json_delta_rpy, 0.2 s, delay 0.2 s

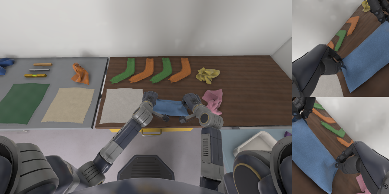R 453 -230 849, 34 -2 -94, 92 21 33, 0, tips 16 40 125, 22 51 126, 6 51 126, -13 47 122, -28 49 109. L 466 -41 848, 33 -2 -94, -89 32 -32, 0, tips 18 -56 120, 17 -64 127, 5 -39 120, -13 -47 122, -28 -50 109. Base. Head 0 57. Camera 102 -1 1470, 54 0 -84, 0 -100 0

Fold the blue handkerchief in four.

{}
